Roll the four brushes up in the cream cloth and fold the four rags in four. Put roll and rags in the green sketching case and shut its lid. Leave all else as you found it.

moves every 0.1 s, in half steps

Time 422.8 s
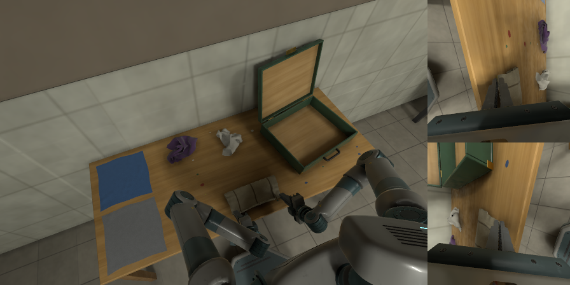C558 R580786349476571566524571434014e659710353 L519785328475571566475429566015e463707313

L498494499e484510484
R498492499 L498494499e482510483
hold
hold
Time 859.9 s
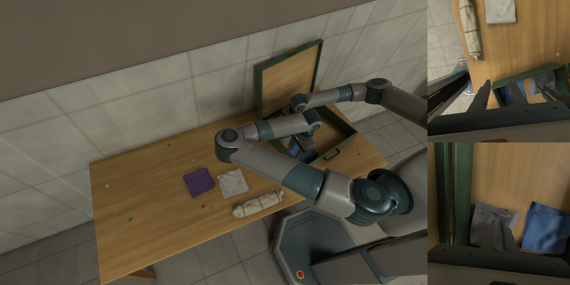C558 R602779445498600503552503415028e685692437 L589739383500600500465500594046e510665353

R543474485
R544476483496500498506
R538478484496500498500
R532482488
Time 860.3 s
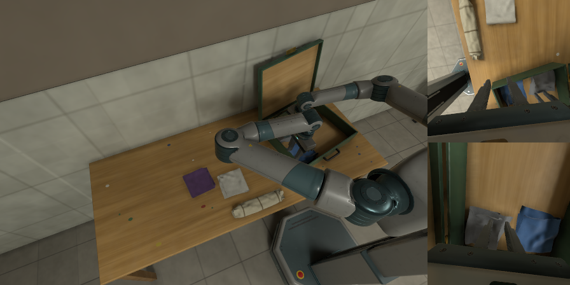C558 R608775442499600501552501415034e692690439 L589739383500600500465500594046e510665353

R520488493
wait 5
R503498499
hold
hold
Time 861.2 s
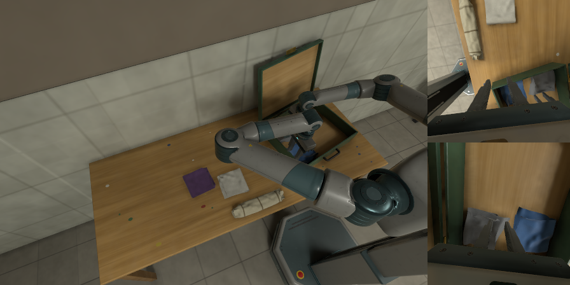C558 R610774442500600500552500415034e694689440 L589739383500600500465500594046e510665353

R507504492
R511512483500500500496
R516520475
R517526468
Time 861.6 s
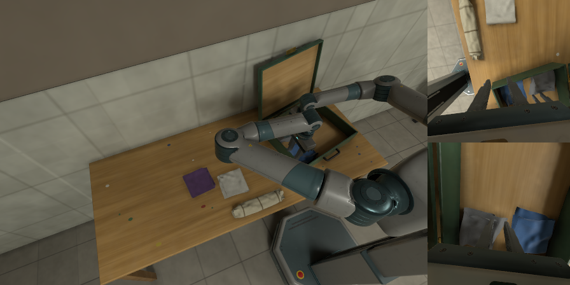C558 R612777439500600500552500415030e695690440 L589739383500600500465500594046e510665353

R516530470
R513532475
R509530484
R505528491
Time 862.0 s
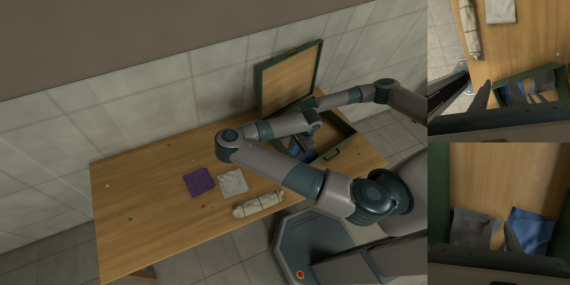C558 R613782436500600500552500415030e696694439 L589739383500600500465500594046e510665353

R503524495
R503522499500500500496
R502516501
R502514501500500500494
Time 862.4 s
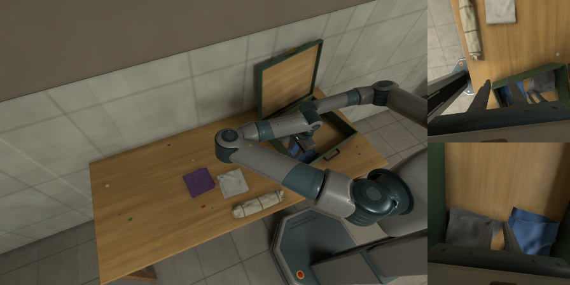C558 R613785436500600500552500415021e696696438 L589739383500600500465500594046e510665353

R501508503
R501508503500500500495
R499508506
R500508504500500500495
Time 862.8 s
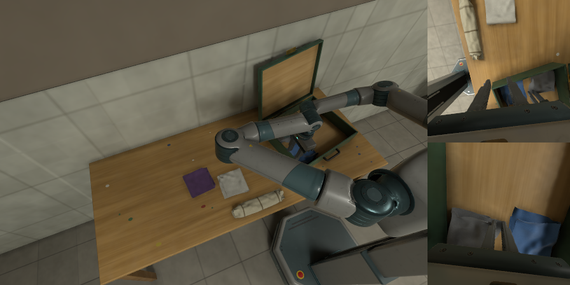C558 R613786437500600501552501415011e695696438 L589739383500600500465500594046e510665353

R499508506
R500506504498500499497
R499506506
R499506506498500499497
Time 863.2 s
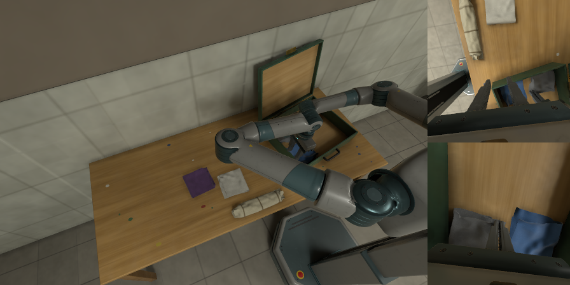C558 R612786438500600500552500415000e695696438 L589739383500600500465500594046e510665353

R499506506
R500506504
hold
hold
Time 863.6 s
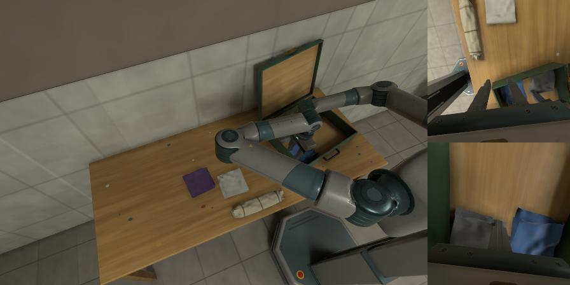C558 R612786438500600500552500415000e694696438 L589739383500600500465500594046e510665353

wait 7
R503504499
R502500501496502498500
R502494501495502497500e487490502
R501488503493500496500e483488502
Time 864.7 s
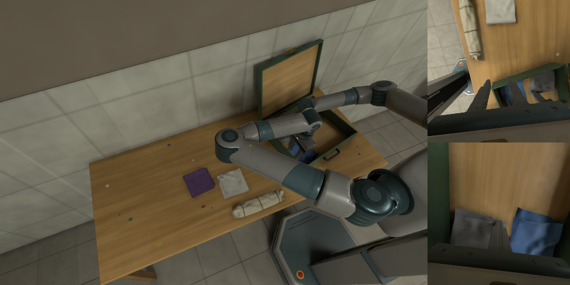C558 R612785439501600498552498414000e694696438 L589739383500600500465500594046e510665353

R500484504492500493500
R497480505490500492500
R496482507488500493500
R498484508488500493500
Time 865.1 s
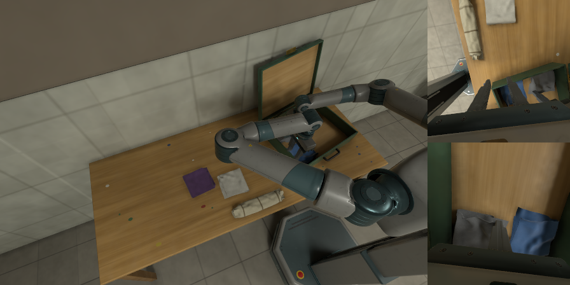C558 R611783440505600492552491415000e690694438 L589739383500600500465500594046e510665353

R497488510488500493500
R495492509486500492500
R494496511486500492500
R494498511486500492500
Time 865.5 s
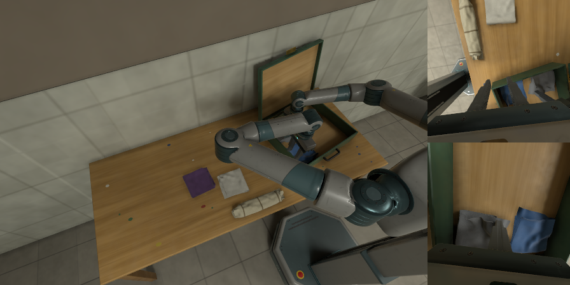C558 R610782442509598484551482416000e685693437 L589739383500600500465500594046e510665353

R495500509489500494500
R496498507491500495500
hold
hold
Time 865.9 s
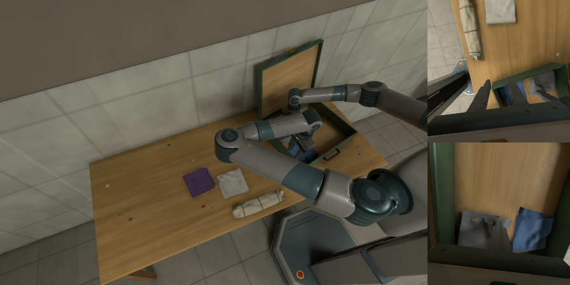C558 R609782443512597479550476417000e680694435 L589739383500600500465500594046e510665353

hold
hold
R505500496504500502500
R507500492507500504500
R511498488512500507500
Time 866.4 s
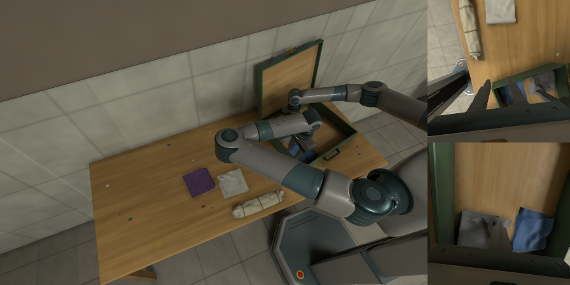C558 R609782443512597481550478417000e681694435 L589739383500600500465500594046e510665353

R514496483514500508510
R515494481516500509507
R513490480515500510517
R511482481515500510500
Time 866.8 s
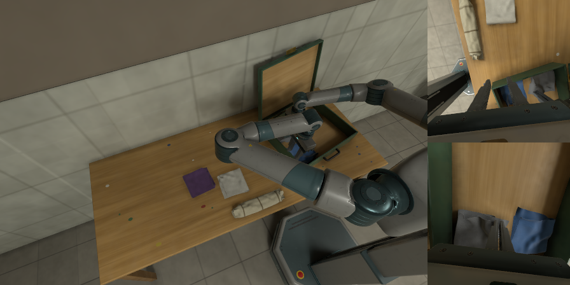C558 R611781440507599489551487415004e689693437 L589739383500600500465500594046e510665353

R510474485513500509526
R508472486511500506500e521480512
R508474490509500505500
R505482491
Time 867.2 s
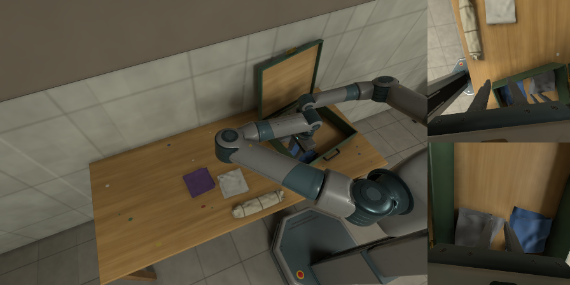C558 R612777438502600497552496415030e694691440 L589739383500600500465500594046e510665353

R503490495
hold
hold
hold
R504504497502500501500
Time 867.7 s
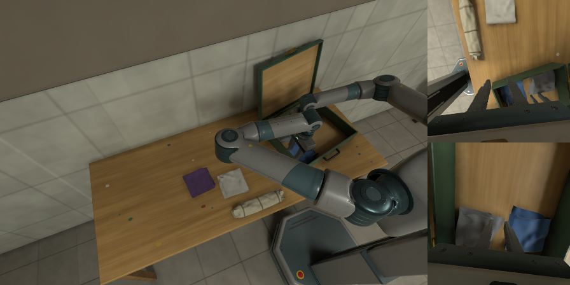C558 R612777438502600497552497415030e694690440 L589739383500600500465500594046e510665353

R506510494505500503500
R509520491509500505500
R510526490511500508500
R509528491510500508500
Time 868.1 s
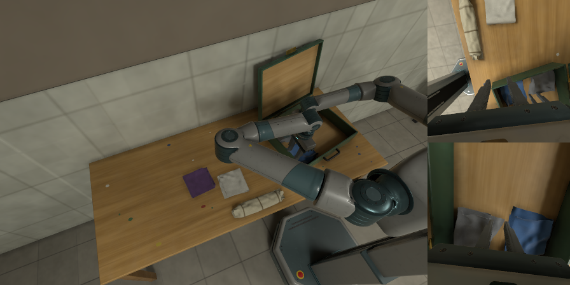C558 R613779437499600501552501415030e696692440 L589739383500600500465500594046e510665353

R507526492509500505500
R503522495505500503500
R502520496504500502497
R502518496
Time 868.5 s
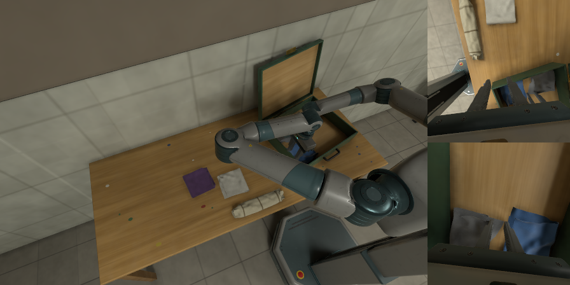C558 R614784436497600505552506415028e698694439 L589739383500600500465500594046e510665353

R503516499500500500497
R502512501
R501506503500500500495
R499504502502500501500
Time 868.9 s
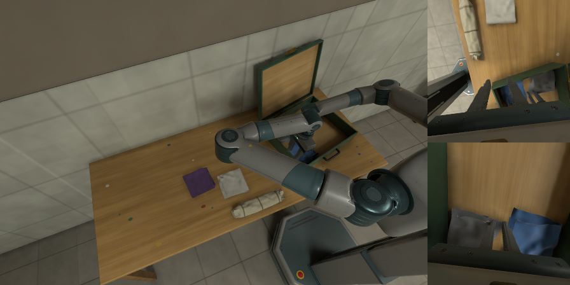C558 R613786436497600505552506415020e697696439 L589739383500600500465500594046e510665353

R499504502502500501496
R500504504
R500504504502500501497
R500504504
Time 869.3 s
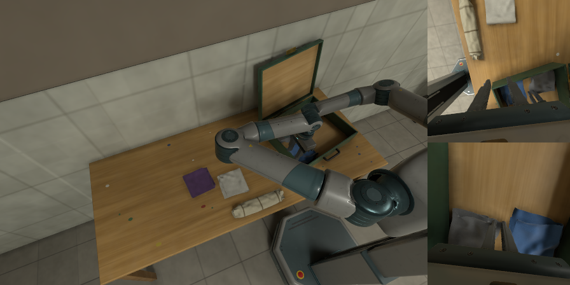C558 R613786437497600506552506415014e697696439 L589739383500600500465500594046e510665353

R500502504504500502495
R500502504
R500502504504500502497
R499502506
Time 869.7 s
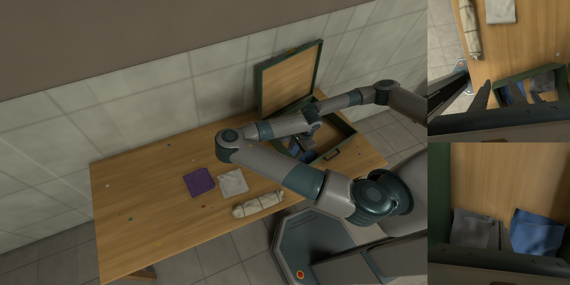C558 R613786437496600507552508415002e697696439 L589739383500600500465500594046e510665353

R500502504502500501497
R500502504502500501500
R498502504
hold
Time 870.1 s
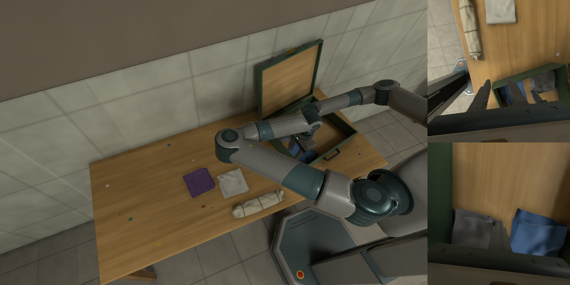C558 R612786438495600508552509415000e697696439 L589739383500600500465500594046e510665353

hold
hold
hold
R503502499
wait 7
R503498499
R503494499
R503486499
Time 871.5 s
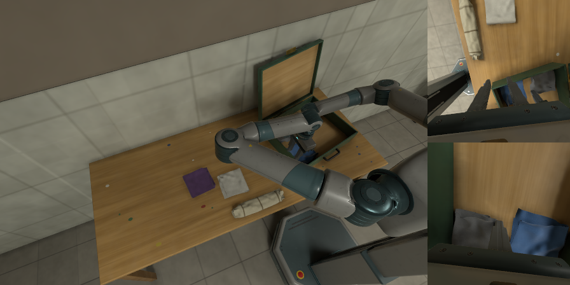C558 R612785439495600508552509415000e697696439 L589739383500600500465500594046e510665353

R504478497500500500510
R504466493498500499500
R505456491496500498523
R506448489496500498500
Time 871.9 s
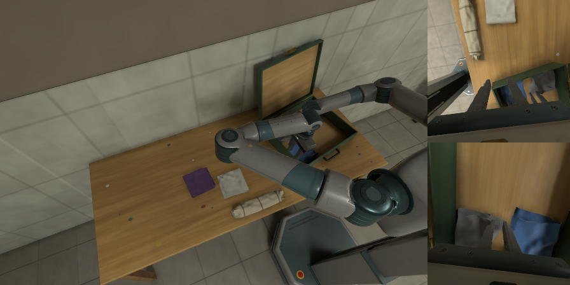C558 R612780438496600507552508415023e698693440 L589739383500600500465500594046e510665353

R508444490496500498507
R508450490496500498500
R507458492496500498500
Re497480505
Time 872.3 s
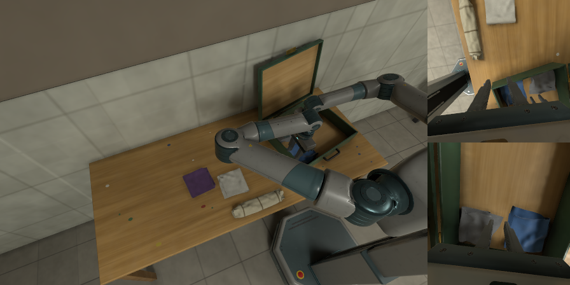C558 R613772436497600505552506415030e698689441 L589739383500600500465500594046e510665353

R504486497
hold
hold
hold
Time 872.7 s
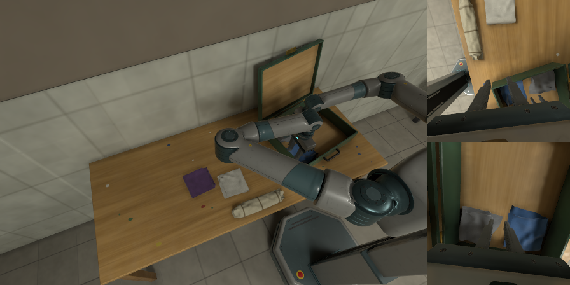C558 R613772436497600505552506415030e698687442 L589739383500600500465500594046e510665353

R510482494500500500504 L505502496501500498503
R517466489497500501511 L508504493501500498508
R530444482 L512508491
R538430477496500503508 L517512489502500496505
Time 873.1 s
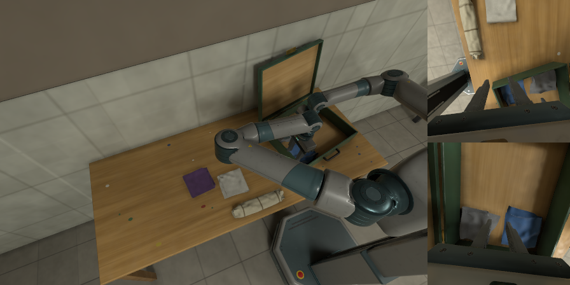C558 R616766435497600504552505415049e701685442 L590740382501600500465500594059e510666353

R546422475496500503500 L518514487
R548424471496500503505 L518514487500500496504
R555438466496502503500 L518514487500500496500
R563458457495506502505 L517514489502500496503
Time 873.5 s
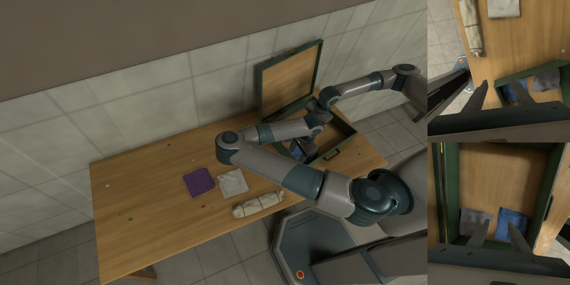C558 R624754430495600502551505414059e709679445 L592742381503600501465500594066e511668353

R572476448496508500500 L516516491
R576488444496510500504 L516516491501500498503
R580494441496510500500 L515514490
R580496441496510500505 L515514490501500498503
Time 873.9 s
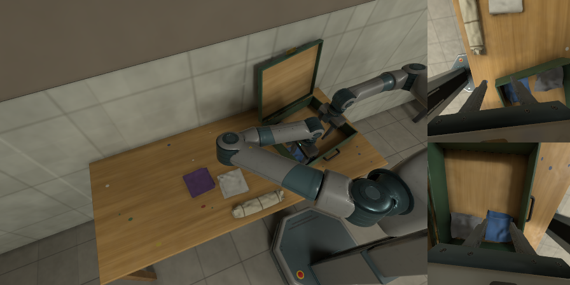C558 R636752421494600501546503411068e720679445 L595745379504600502465500594072e511671353

R578496440497510501500e561502492 L515514490
R578498440497510501505 L516516491501500498503
R578498440497510501500 L516516491
R578498440496510500504 L515516490501500498503
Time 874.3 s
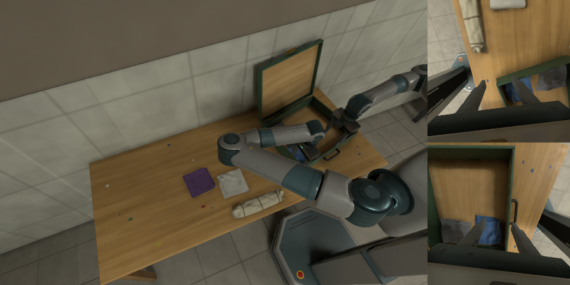C558 R649752412493600500541503409077e731680443 L597748378505600502465500594078e512674354

R578496440496510500500 L515516490
R578496440496508500503 L514514492501500498500
R570496447496508498500 L511512492
R555498457498506499500 L510510494501500498500
